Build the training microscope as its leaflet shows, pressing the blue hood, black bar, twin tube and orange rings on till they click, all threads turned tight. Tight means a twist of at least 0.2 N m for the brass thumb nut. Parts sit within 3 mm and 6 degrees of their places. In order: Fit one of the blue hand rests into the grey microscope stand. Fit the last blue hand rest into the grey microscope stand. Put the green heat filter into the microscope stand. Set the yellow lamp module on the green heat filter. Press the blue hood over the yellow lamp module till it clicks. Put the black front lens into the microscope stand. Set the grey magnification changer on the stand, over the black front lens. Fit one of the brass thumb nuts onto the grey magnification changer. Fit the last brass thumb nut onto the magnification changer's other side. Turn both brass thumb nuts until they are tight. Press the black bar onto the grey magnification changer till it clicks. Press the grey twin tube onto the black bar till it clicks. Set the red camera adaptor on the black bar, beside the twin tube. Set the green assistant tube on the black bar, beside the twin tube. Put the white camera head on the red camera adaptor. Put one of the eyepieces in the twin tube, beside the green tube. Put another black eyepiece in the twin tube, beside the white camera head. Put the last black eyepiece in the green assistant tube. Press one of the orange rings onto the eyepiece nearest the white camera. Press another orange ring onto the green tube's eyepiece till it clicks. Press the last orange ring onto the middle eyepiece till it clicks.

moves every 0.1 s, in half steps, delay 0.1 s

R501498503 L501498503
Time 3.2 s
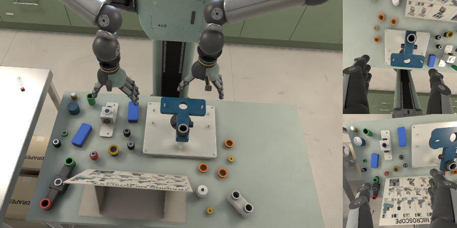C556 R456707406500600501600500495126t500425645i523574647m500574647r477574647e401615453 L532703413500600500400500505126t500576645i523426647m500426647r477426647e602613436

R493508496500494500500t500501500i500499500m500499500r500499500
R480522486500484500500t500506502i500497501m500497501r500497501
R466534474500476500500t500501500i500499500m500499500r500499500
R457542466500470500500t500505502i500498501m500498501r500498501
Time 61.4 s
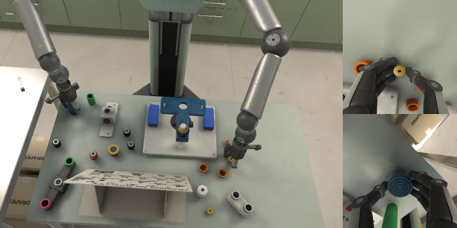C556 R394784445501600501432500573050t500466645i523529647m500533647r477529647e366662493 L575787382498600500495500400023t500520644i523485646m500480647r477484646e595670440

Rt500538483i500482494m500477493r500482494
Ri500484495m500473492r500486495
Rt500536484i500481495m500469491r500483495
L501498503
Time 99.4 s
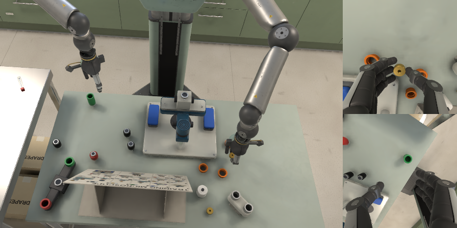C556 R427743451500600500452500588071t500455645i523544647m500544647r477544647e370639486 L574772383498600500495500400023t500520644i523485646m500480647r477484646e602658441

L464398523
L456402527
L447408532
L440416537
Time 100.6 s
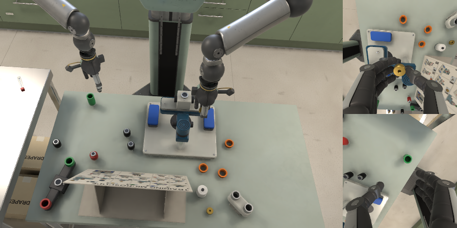C556 R426743451500600500452500588071t500455645i523544647m500544647r477544647e370640486 L531723408500600501495501400023t500520644i523485646m500480647r477484646e590625441

L408484556e430478488
L408502557500500500500e419484487
L411520555e421504484
L427546545e432532480
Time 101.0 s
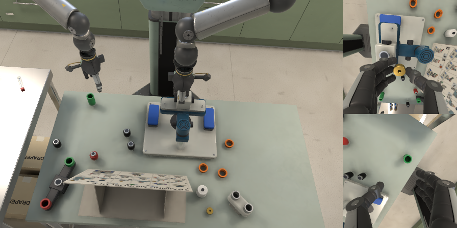C556 R426743451500600500452500588071t500455645i523544647m500544647r477544647e370640486 L511722421501600501495501400023t500520644i523485646m500480647r477484646e574623438

L445568535e441546480
L470574521
L490564511
L500538504
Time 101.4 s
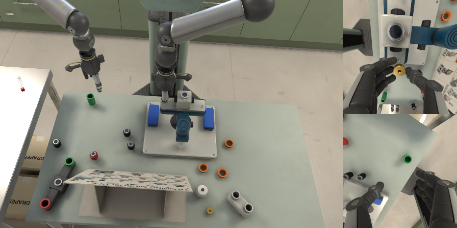C556 R426743451500600500452500588071t500455645i523544647m500544647r477544647e370640486 L500736427501600501495501400023t500520644i523485646m500480647r477484646e565633435

L503512504500500500500
hold
hold
hold
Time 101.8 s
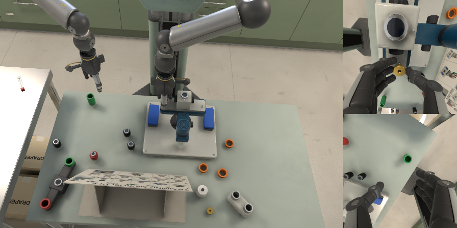C556 R426743451500600500452500588071t500455645i523544647m500544647r477544647e370640486 L500740427501600501495501400023t500520644i523485646m500480647r477484646e564634435

hold
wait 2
L504500502
L506500501
hold
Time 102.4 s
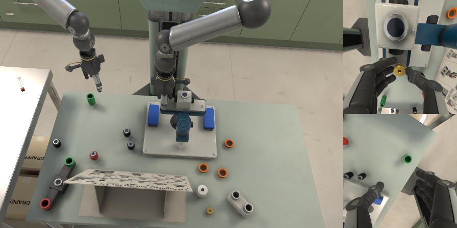C556 R426743451500600500452500588071t500455645i523544647m500544647r477544647e370640486 L500740427501600501495501400023t500520644i523485646m500480647r477484646e565634435

hold
hold
L503502504503500504500
L503506504506500505500
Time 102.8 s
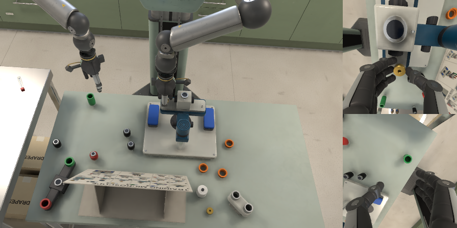C556 R426743451500600500452500588071t500455645i523544647m500544647r477544647e370640486 L501740427501600501495501400023t500520644i523485646m500480647r477484646e566634435

L504508502
L504508502
L501508503
L501508503
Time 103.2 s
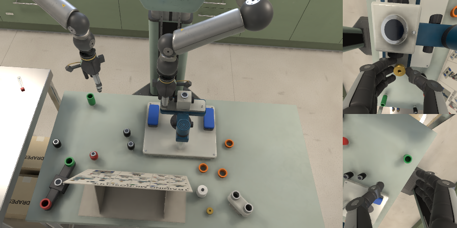C556 R426743451500600500452500588071t500455645i523544647m500544647r477544647e370640486 L501742427499600504495504400023t500520644i523485646m500480647r477484646e566636434

L502508501
L504506502
L504504502
hold
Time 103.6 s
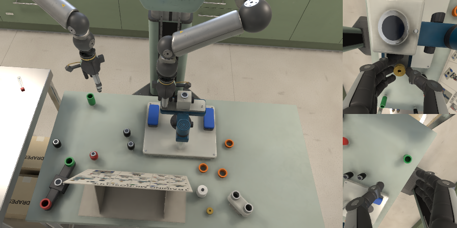C556 R426743451500600500452500588071t500455645i523544647m500544647r477544647e370640486 L501744427499600504495504400023t500520644i523485646m500480647r477484646e566637434

hold
L501500503
Lt500498500i500499500m500506498
Lt500499500r500499500
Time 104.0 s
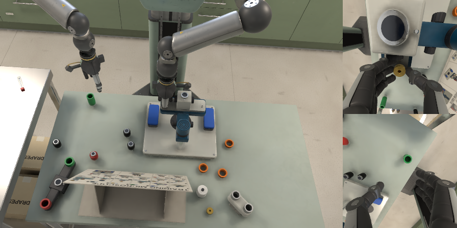C556 R426743451500600500452500588071t500455645i523544647m500544647r477544647e370640486 L501745427499600504495504400023t500520644i523485646m500480647r477484646e566638434

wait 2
L502500501m500504499
Lt500499500m500501500
Lt500501500m500499500
Li500499500
L503500504t500502500m500499500r500499500
Li500498500r500498500
Lt500503500i500496500m500497500r500496500
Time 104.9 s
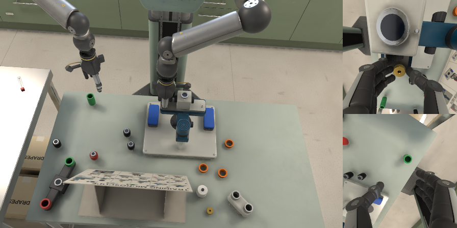C556 R426743451500600500452500588071t500455645i523544647m500544647r477544647e370640486 L501745427499600504495504400027t500522645i523483646m500478647r477483646e566638434

Lt500506500i500491500m500494500r500491500
Li500491501
Lr500494501
Lr500497501
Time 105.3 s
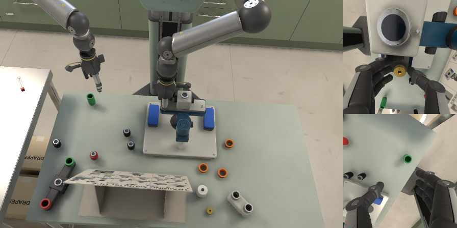C556 R426743451500600500452500588071t500455645i523544647m500544647r477544647e370640486 L501745427499600504495504400037t500527645i523475646m500473647r477475646e566638434

hold
L502494501t500501500i500499500r500498500
L502470501t500503500i500497500m500498500r500497500
L504444500
